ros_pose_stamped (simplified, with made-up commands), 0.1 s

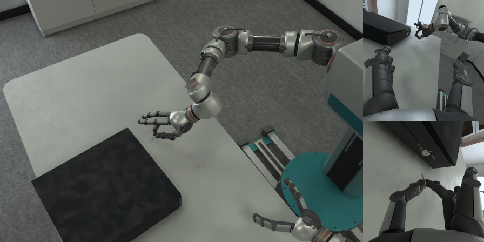R 731 -342 58, 71 -31 -63, 40 -55 73, 0, tips 0 -5 144, 23 89 140, 0 7 146, -23 78 145. L 557 94 126, 27 -96 -7, -93 -28 24, 126, tips 0 76 145, 23 -74 147, 0 -74 147, -23 -74 147. Camera 1015 358 1123, -29 -53 -80, -87 49 -1
right_pose: {position: {x: 0.7308, y: -0.3421, z: 0.0581}, orientation: {x: 0.830, y: 0.354, z: 0.296, w: 0.312}}
right_gripper: {position: 0.0000}
right_thumb: {thumb_x: 0.0000, thumb_y: -0.0052, thumb_z: 0.1436}
right_index: {index_x: 0.0230, index_y: 0.0889, index_z: 0.1401}
right_middle: {middle_x: 0.0000, middle_y: 0.0075, middle_z: 0.1464}
right_ring: {ring_x: -0.0230, ring_y: 0.0777, ring_z: 0.1450}
left_pose: {position: {x: 0.5567, y: 0.0941, z: 0.1264}, orientation: {x: 0.631, y: -0.369, z: 0.490, w: 0.475}}
left_gripper: {position: 0.1261}
left_thumb: {thumb_x: 0.0000, thumb_y: 0.0757, thumb_z: 0.1449}
left_index: {index_x: 0.0230, index_y: -0.0741, index_z: 0.1465}
left_middle: {middle_x: 0.0000, middle_y: -0.0741, middle_z: 0.1465}
left_ring: {ring_x: -0.0230, ring_y: -0.0741, ring_z: 0.1465}

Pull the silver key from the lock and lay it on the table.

right_pose: {position: {x: 0.7321, y: -0.3433, z: 0.0558}, orientation: {x: 0.866, y: 0.299, z: 0.293, w: 0.273}}
right_thumb: {thumb_x: 0.0000, thumb_y: 0.0129, thumb_z: 0.1335}
right_index: {index_x: 0.0230, index_y: 0.0896, index_z: 0.1399}
right_middle: {middle_x: 0.0000, middle_y: -0.0271, middle_z: 0.1230}
right_ring: {ring_x: -0.0230, ring_y: 0.0778, ring_z: 0.1449}
left_pose: {position: {x: 0.5569, y: 0.0930, z: 0.1202}, orientation: {x: 0.633, y: -0.367, z: 0.486, w: 0.478}}
